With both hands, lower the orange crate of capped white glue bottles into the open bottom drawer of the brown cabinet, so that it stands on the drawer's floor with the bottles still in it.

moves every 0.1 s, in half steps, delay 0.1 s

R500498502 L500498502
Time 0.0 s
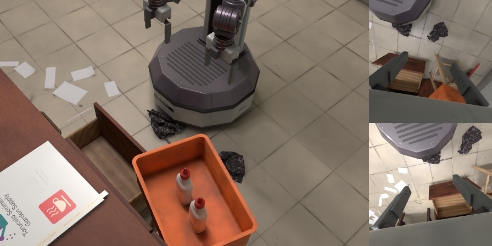C553 R481763557500600500568500427104e489718631 L538756501500600500569500427104e561718569

R496496494498500502500 L501498492500504500500
R491492483496500504495 L500496476498512500496
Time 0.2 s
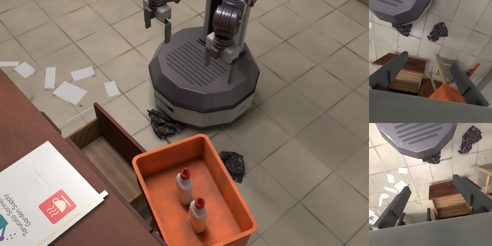C553 R481763557500600500568500427104e489718631 L537756501500600500568500427104e561718569

R486486469493500508500 L501496454498524500500
R481480456491500509497 L501494436498532500497
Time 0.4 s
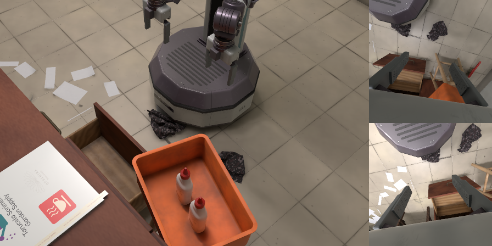C553 R480762555498600499568500427099e488718630 L538755498500600500565500424100e560718567

R476476448489500511500 L500492426496538502500
R474476444487500513496 L500490424496538502500
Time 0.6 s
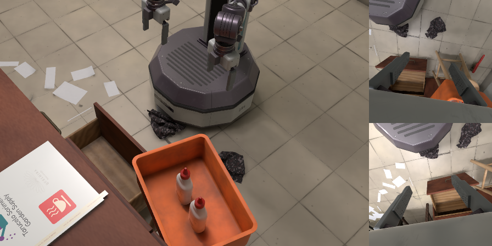C553 R478760550495600496568500427096e485718627 L538755491500600499555500417097e558719562

R474474444487500513500 L502490424496540502497
R476474444487500513497 L502488426496540500495
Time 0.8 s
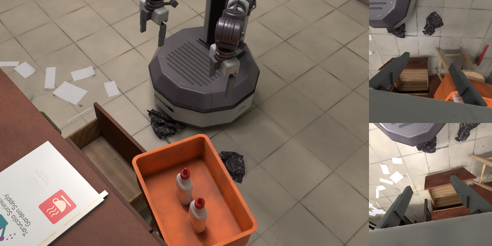C553 R476757545490599491568500427092e482717624 L537754483499600498543499410096e555718556

R476474444487500513500 L502488426496540500500
R474474444487500513497 L499486428496538500497
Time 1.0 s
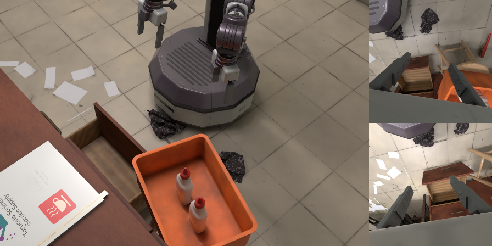C553 R473755539486598487568500427089e478716620 L538754475499600497530498405092e553717549

R474474446487500511500 L499484428496538502500
R474472444487498511497 L501484430494540502497
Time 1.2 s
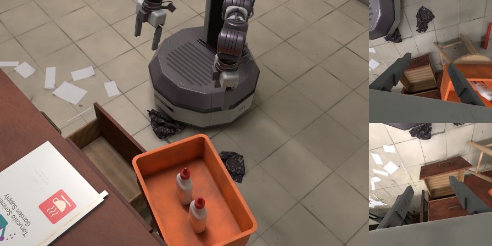C553 R470753533481597483568501427086e474715616 L538752468498600497517497402089e551716543

R476474446487500513500 L501482434494540500500
R474472444487500513497 L501480434496540500500
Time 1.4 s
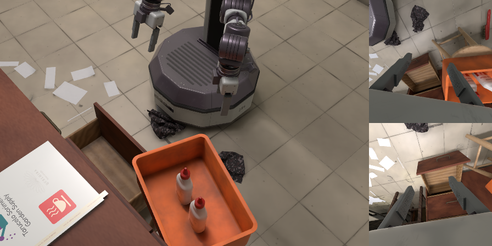C553 R468750528478595479568500427083e471713613 L538751461497600496504496400086e549714536

R474474446489500511500 L501480436496538500500
R476472446489498509497 L501480436496538502495
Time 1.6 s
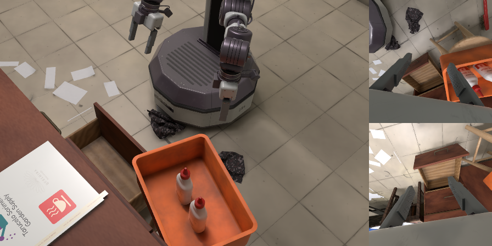C553 R465748522473593476568500427080e467711609 L538749454496600495490495401086e548712530

R478472448491500507500 L501478438496538502500
R478472448491500507497 L500476440496540502497
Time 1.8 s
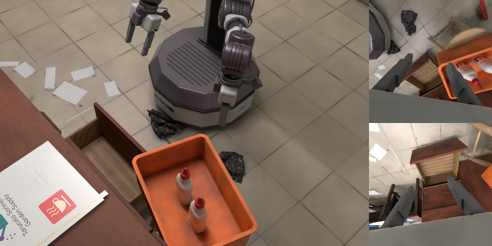C553 R463745516470591473569500427077e464709605 L538748448495600495477494403081e547710525

R478474446494500506500 L500474442496540500500
R478474448494500506497 L500474442496538500497
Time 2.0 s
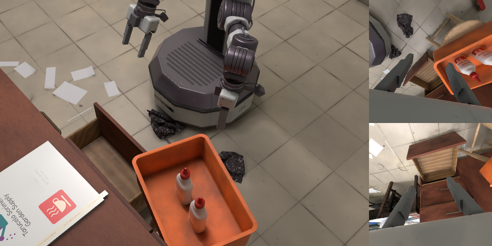C553 R461743511468590470568500427074e463707601 L538746442494600494463493407079e546706519

R478472446494500506500 L500472442496538502500
R478474448494500506497 L500472444496540502497
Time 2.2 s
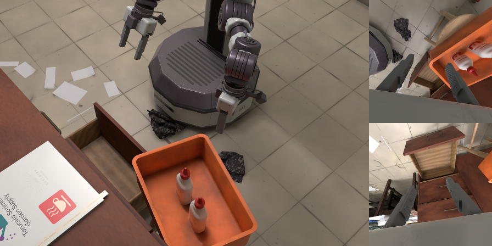C553 R458740505467589469568500427071e462704597 L538743435493600494452492413075e546703513

R478474448494498506500 L500470446496540502500
R478472448496498506496 L500468448494538500500
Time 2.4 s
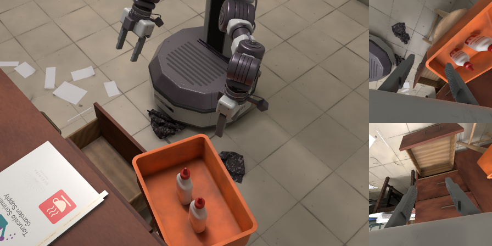C553 R456738500465588467568500427068e461701593 L538741430492600494440491421072e546699507

R478472448496500506500 L502466448496538502500
R478472448494500506500 L502466450496540502495
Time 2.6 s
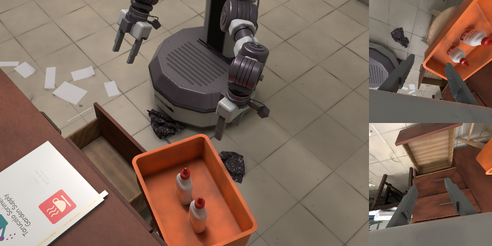C553 R454735494463587466569501427064e460699589 L538738424491599494430489430072e547694502

R478474450494500506500 L502466452496538502500
R479474452494500506496 L499468456496536500500
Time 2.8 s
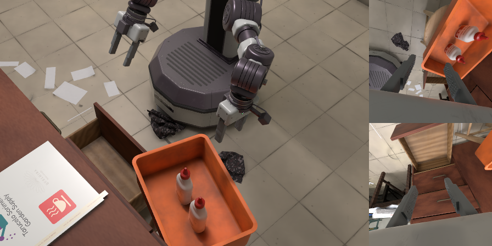C553 R451733489462585464569500427064e460695585 L538735419489599494421488440067e548689497

R483478459 L501470462496532500500
R486482467496500504500 L502474472496526500500
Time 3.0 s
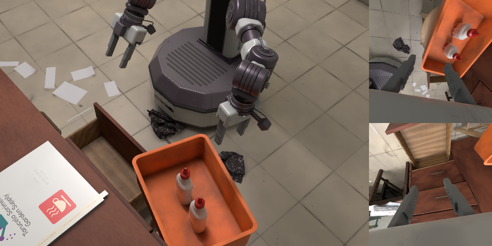C553 R449731484460584463568500427060e460692581 L538732414489599495414488450067e549684492

R492486479 L501482482498516502500
hold
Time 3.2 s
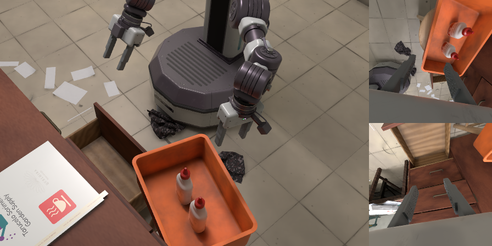C553 R448730481459583462568501427060e460689578 L538730411489599495410487458067e551679488

R500496500 L500494502500502500500
hold
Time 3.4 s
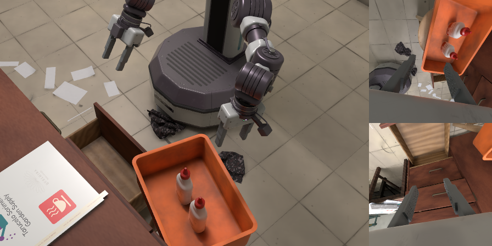C553 R448729480459583462568500427060e460688577 L538729411488599495410487459067e551677487

hold
hold
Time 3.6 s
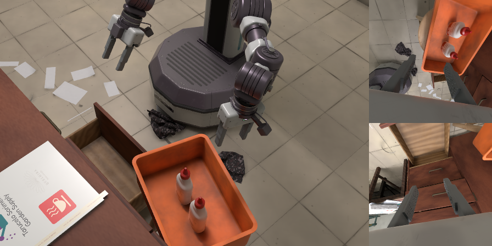C553 R448729480459583462568500427060e460688577 L538729411488599495409487460067e551677487

hold
R500498506 L500496504
R500496506 L500494506
hold
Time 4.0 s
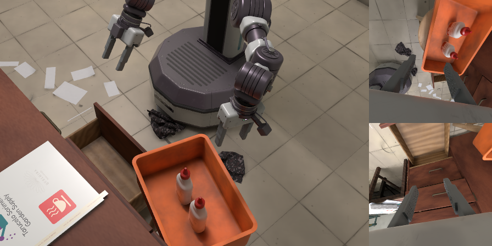C553 R448729480459583462568500427060e460688577 L538729411488599495409487460067e551677487

hold
hold
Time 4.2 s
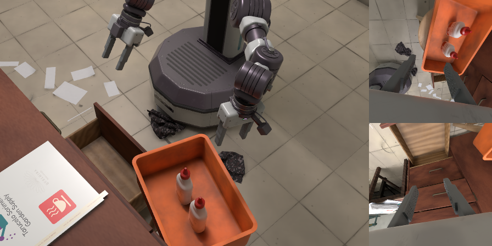C553 R448729481459583462568500427060e460689577 L538729411488599495409487460067e551677487

hold
R500504502e500504498 L500504504e502506498
R500518504e500516498 L500516504e502518498
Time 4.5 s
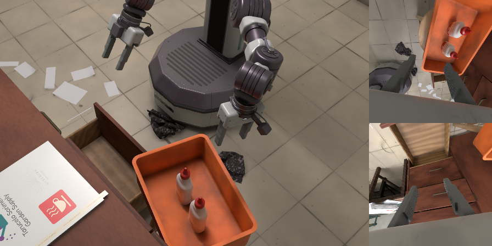C553 R448729480459583462568500427060e460689577 L538729411488599495409487460067e551677487

R500534504e500532498 L500532504e502532498
R500548502e502542498 L500546502e504540498
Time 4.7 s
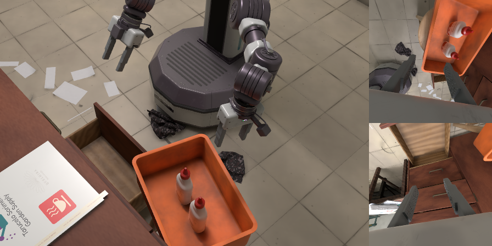C553 R448731481459583462568500427060e459690577 L538731411488599495409487460067e551679487

R502558502e502546498 L502556502e506546498
R502552502e502544498 L502550504e504544498
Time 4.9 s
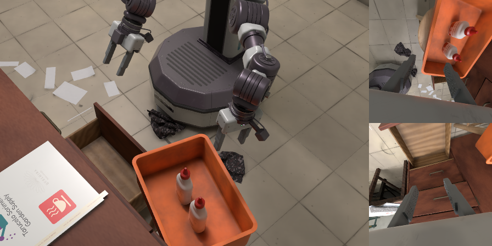C553 R448737481459583462568500427060e459694577 L538737411488599495409487460067e551684487

R500544502e502544498 L500544504e504542498
R500542502e502544498 L498540504e502542496
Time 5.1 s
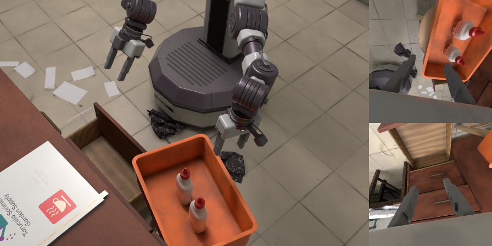C553 R448742481459583462568500427060e459699578 L538742411488599495409487459067e551688488

R500544502e502546498 L500544502e502542496
R500546502e500546498 L500544502e502544496
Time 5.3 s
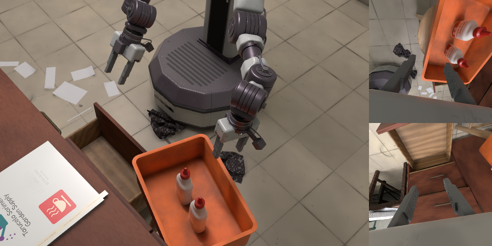C553 R448747481459583462568500427060e460704578 L538747411488599495409487460067e551693488

R500546502e500546498 L500544502e502544498
R500544502e500544498 L500542504e502544498
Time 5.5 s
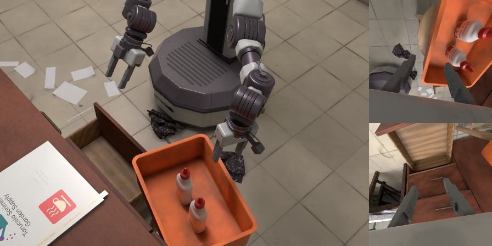C553 R448752481459583462568500427060e460709578 L538752411488599495409487459067e551698487

R500538504e502544496 L500536504e502542498
R500524502e502536496 L500524504e500534496
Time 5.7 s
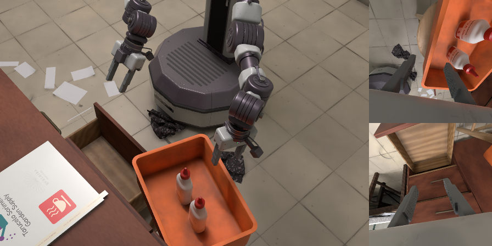C553 R448756481459583462568500427060e459713578 L538756411488599495409487460067e551703488

Re502518496 Le500516496
R502498502
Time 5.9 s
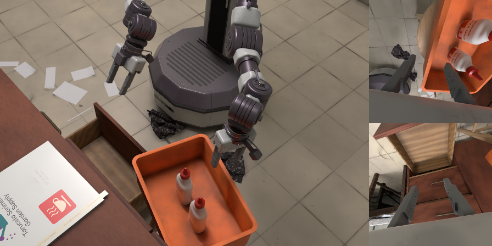C553 R448759481459583462568500427060e459717577 L538759411488599495409487460067e551707487

hold
hold
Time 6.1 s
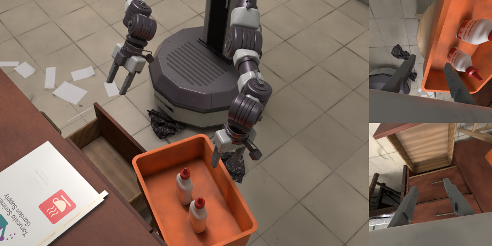C553 R448758481459583462568500427060e459718577 L538758411488599495409487460067e551707487

hold
L498516502500500500493
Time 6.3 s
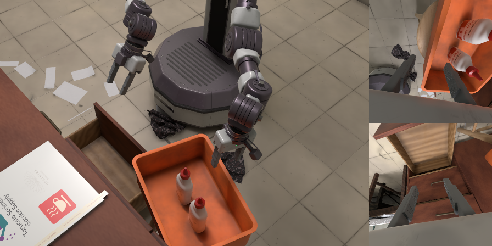C553 R448758481459583462568500427060e460718577 L538758411488599495409487460067e551707487

L496534502498500500484
L494552502
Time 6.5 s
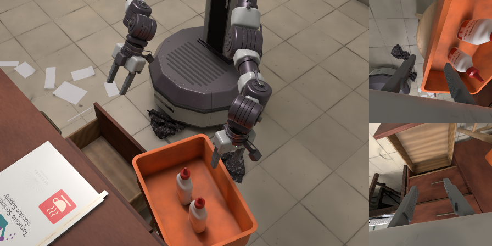C553 R448758481459583462568500427060e460718577 L538761411488599495409487460065e551707487

L492560499500500500482
L490560497
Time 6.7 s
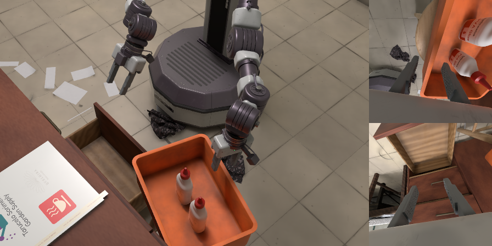C553 R448758481459583462568500427060e460718577 L537766411488599495409487460050e552708488

L492556499500500502460
L494544502498500502460
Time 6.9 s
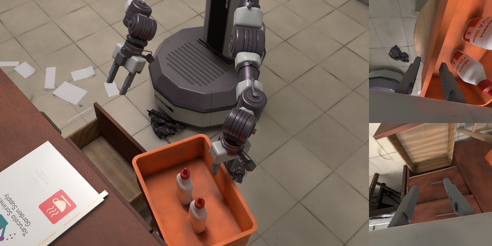C553 R448758481459583462568500427060e460718577 L536773410488599496409488459043e553706487

L496534502498500500460
L498518502
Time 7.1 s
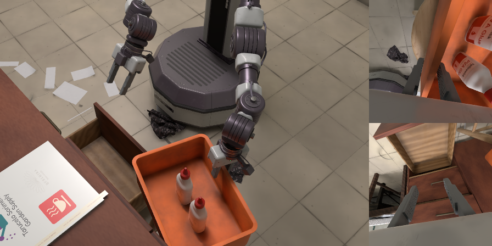C553 R448758481459583462568500427060e460718577 L535777410488599495409487460027e554705486

hold
hold
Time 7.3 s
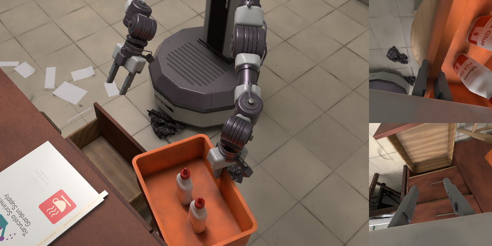C553 R448758481459583462568500427060e460718577 L535779410488599495409487460012e554704485

hold
hold
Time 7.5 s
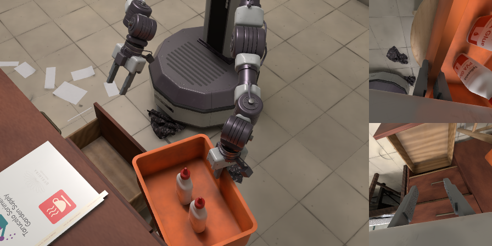C553 R448758481459583462568500427060e460718577 L535779410488599495409487460012e554704485

R500498502
L500494504
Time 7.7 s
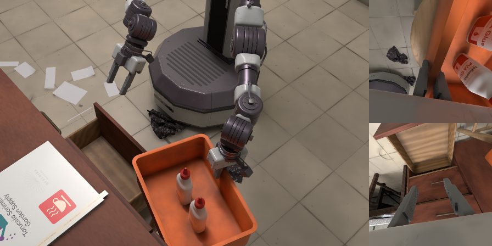C553 R448758481459583462568500427060e460718577 L535779410488599495409487460012e554704485

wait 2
L491494519
L481494539498496502500
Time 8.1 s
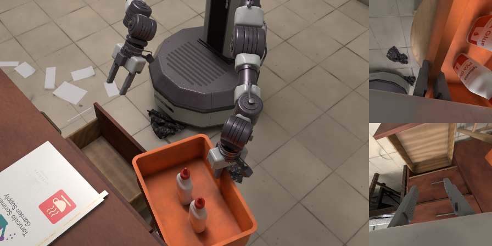C553 R448758481459583462568500427060e460718577 L535779410488599495409487460012e554704485

L471494560498494502500
L467494572498492500500
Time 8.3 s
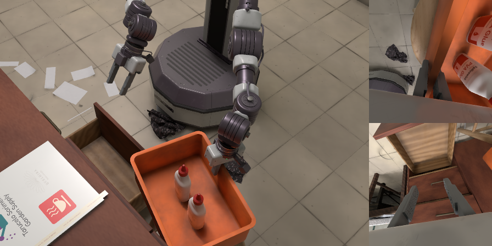C553 R448758480459583462568500427060e460718577 L533779414488599494411487457012e553710489

L462494579500492500500
L460494583500492502500
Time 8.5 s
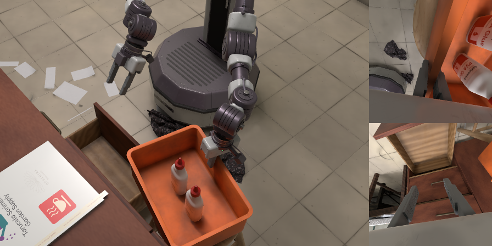C553 R448758481459583462568500427060e459718577 L530779421488599494412487454012e550719496

L459494587500492502500
L457494587500492502500
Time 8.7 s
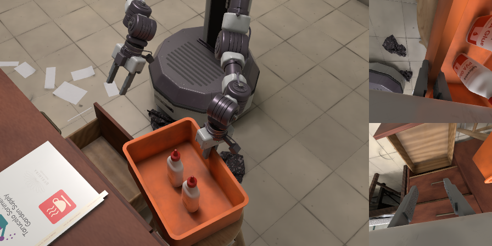C553 R448758481459583462568500427060e459718577 L526779430488599493414487451012e545725504

L455494587500490502500
L456494585500492502500
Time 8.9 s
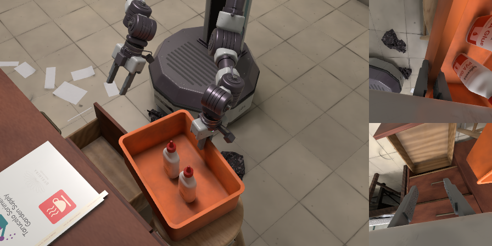C553 R448758481459583462568500427060e460718577 L522779438489599493416486448012e541731512

L455496587500492502500
L455494587500492502500e478530577
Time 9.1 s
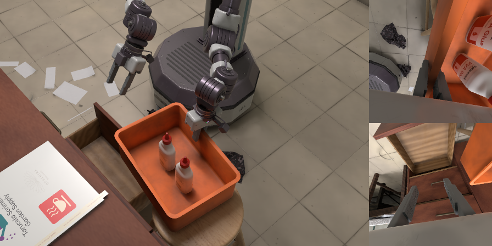C553 R448758481459583462568500427060e460718577 L518779446489599492418486445012e537735520

L453494587500490502500
L453494587500490502500
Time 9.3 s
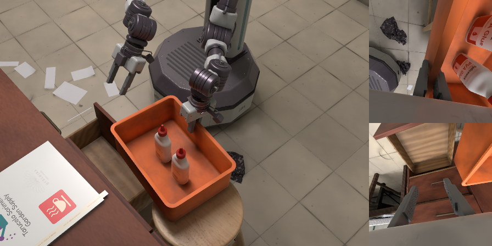C553 R448758481459583462568500427060e460718577 L514779455489599491420486441012e534738528

L456496585500492502500
L458496581500492504500
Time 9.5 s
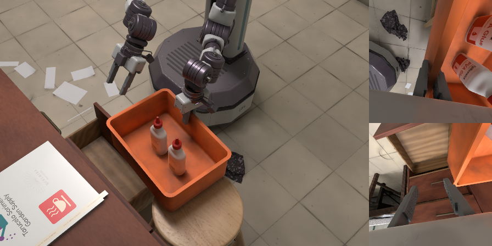C553 R448758481459583462568500427060e460718577 L509779463490599490423486438012e534741536

L460496575502492504500
L463494567502492504500
